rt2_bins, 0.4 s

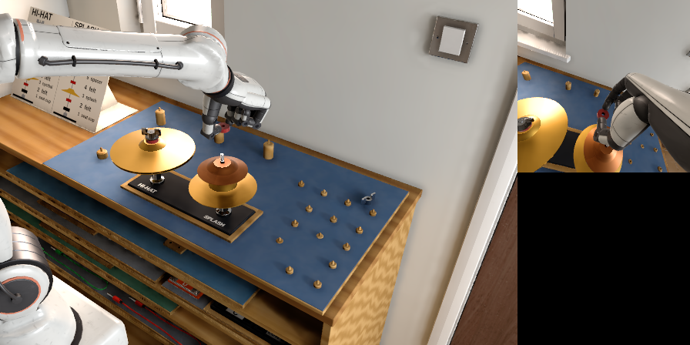R 555 -69 209, 8 28 -96, 99 -13 4, 10, tips 24 43 155, 26 85 157, 9 63 92, -14 60 82, -30 59 74. Base. Camera -180 -644 752, 68 45 -58, 56 -83 2

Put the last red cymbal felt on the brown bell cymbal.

0 94 105 116 129 127 148 255 128 128 128 128 128 128 128 128 128 128 128 128 128 128 128 128 128 128
